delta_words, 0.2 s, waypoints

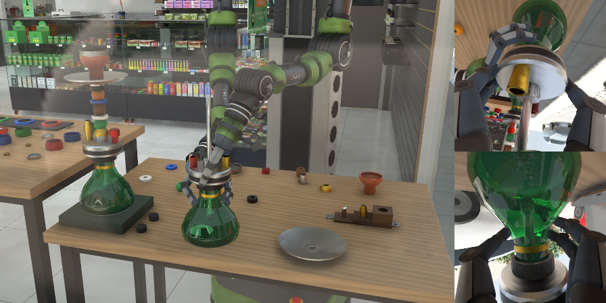R -45 475 1077, 20 47 -86, 97 0 23, 61, tips 0 -40 145, 12 44 146, -12 33 146. L -42 398 1072, -39 90 18, -24 9 -97, 95, tips 0 58 145, 12 -54 147, -12 -55 146. Base. Camera 1277, 0 31 95, 100 0 0

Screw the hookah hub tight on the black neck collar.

R right 1 down 1 away 1 tipaway 0 close 15t500532492i500474495m500472491 L right 1 up 1 near 3 tipnear 1 cw 15 tipleft 1 close 14t500480500i500516500m500516500 B501500500
